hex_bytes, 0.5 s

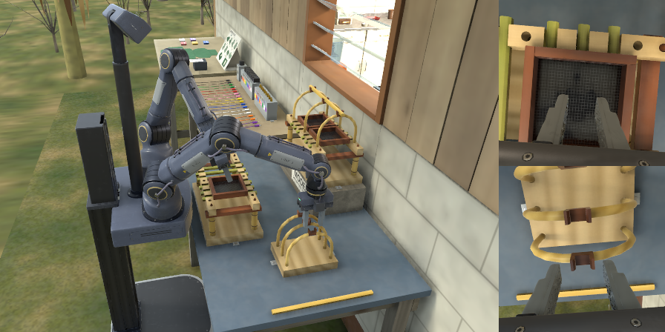R 229 883 1155, 0 100 0, 97 0 24, 44. L -73 866 1431, 31 95 7, 23 -1 -97, 28. Base. Camera 1093, 1 50 87, 100 -1 0

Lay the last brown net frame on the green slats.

80080080080080080099F88E21C8967E372B834BE5800800800
